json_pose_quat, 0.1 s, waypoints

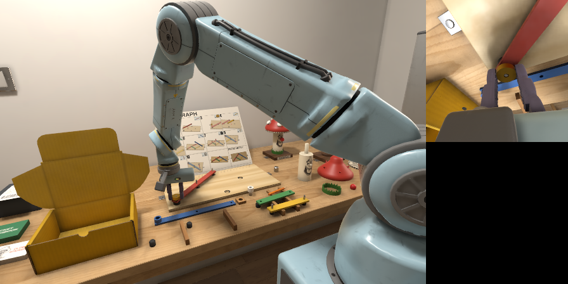R 320 -479 43, 0 -1 -100, -98 19 0, 25. Base. Camera 377 144 403, -30 -91 -29, -94 33 -5
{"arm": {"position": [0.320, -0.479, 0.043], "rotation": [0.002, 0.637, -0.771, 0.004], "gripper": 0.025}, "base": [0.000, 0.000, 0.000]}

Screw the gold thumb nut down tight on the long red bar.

{"arm": {"position": [0.320, -0.480, 0.043], "rotation": [0.002, 0.636, -0.772, 0.002], "gripper": 0.015}}
